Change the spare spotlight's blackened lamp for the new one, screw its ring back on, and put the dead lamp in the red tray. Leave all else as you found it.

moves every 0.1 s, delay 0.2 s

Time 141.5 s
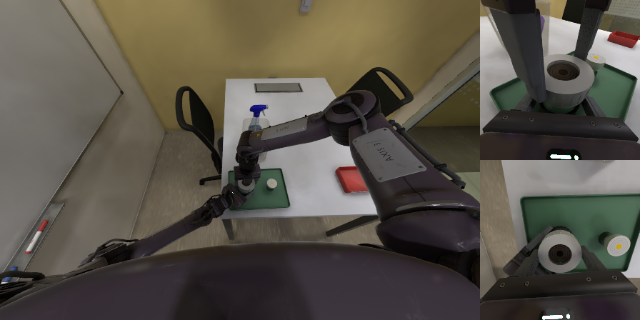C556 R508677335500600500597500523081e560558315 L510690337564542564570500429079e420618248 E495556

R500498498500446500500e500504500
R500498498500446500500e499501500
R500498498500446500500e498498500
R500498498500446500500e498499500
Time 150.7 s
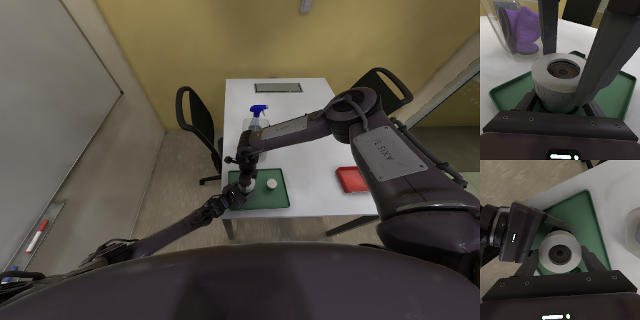C556 R508676335500600500506500600080e560556315 L510690337564542564570500429079e420618248 E495556

R499496499500446500500e491490501
R499496499500446500500
R500496499500447500500
R500496499500457500500
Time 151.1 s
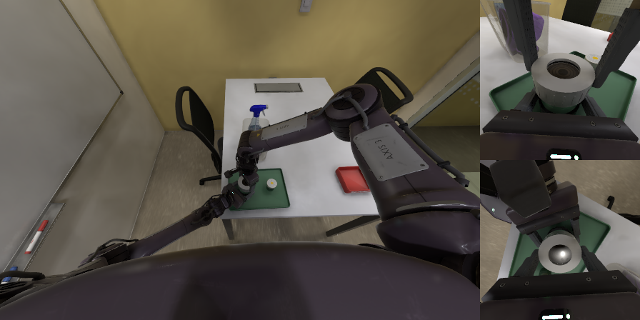C556 R508676335499600500431499572080e557553315 L510690337564542564570500429079e420618248 E495556

R500496499500470500500
R501498499500485499500
hold
R500500499500500500500
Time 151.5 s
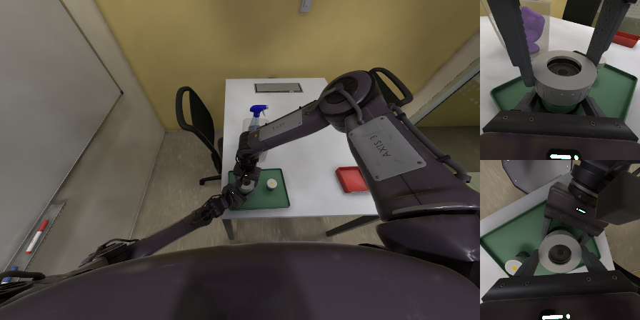C556 R508675335500600500403500523080e553548315 L510690338564542564571500429079e420618249 E495556

hold
R501497499
R501487500500502500500
R503478501500504500500
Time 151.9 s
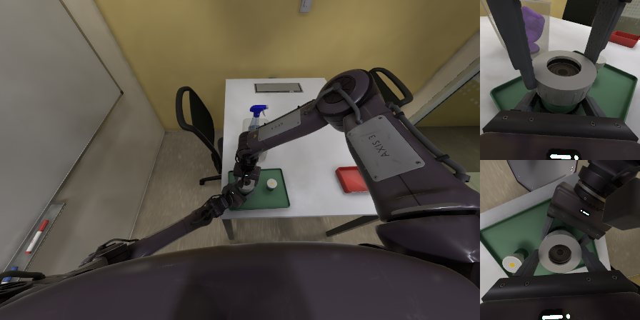C556 R508675335500600500403500522080e553548315 L510690337564542564571500429079e420618249 E495556

R506478504500510500500
R509484506500515500500
R510490507500517500500
R511494508500518500500
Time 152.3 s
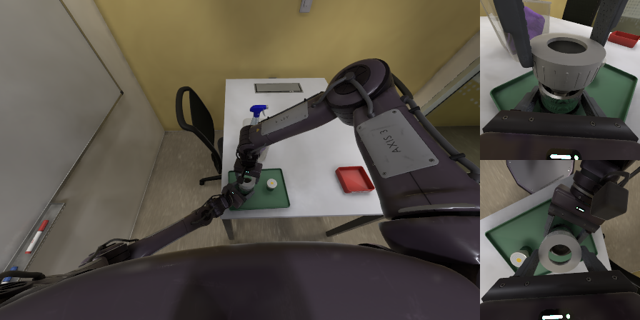C556 R510667337500600500406500533080e558543315 L510690338564542564571500429079e420618249 E495556

R511497508500518500500
R510499507501518500500
R510500507501518500500
R511500507500517500500
